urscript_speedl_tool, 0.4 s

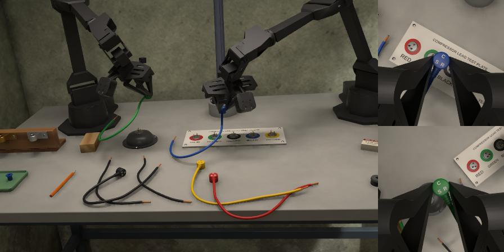R -157 356 1178, 35 86 37, 75 -2 -66, 21. L 64 411 1149, -21 85 48, 94 3 35, 21. Camera 511, -3 37 93, 100 9 0

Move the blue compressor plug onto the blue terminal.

speedl(in_tool([0.000, -0.001, 0.000, 0.00, 0.00, 0.00]), a=5) # right
rq_move(212) # right
speedl(in_tool([-0.087, 0.161, -0.012, -0.29, -0.03, 0.37]), a=5) # left
rq_move(192) # left
